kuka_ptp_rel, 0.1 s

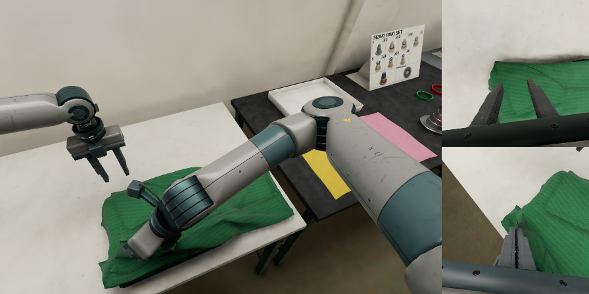R joints 76 3 -103 128 -130 57 -105, 298 210 185, -6 59 -81, 84 -41 -36, 3. L joints 86 58 -101 113 85 -78 -101, 527 332 169, -5 -2 -100, 42 -91 0, 50. Torso joints 813. Base. Head 0 48. Camera 134 3 736, 67 0 -75, 0 -100 0

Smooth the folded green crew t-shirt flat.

R: GRIP(1.2)
L: PTP_REL {A1 -0.53, A2 -0.18, A3 -0.58, A4 1.28, A5 -0.39, A6 0.64, A7 2.76}
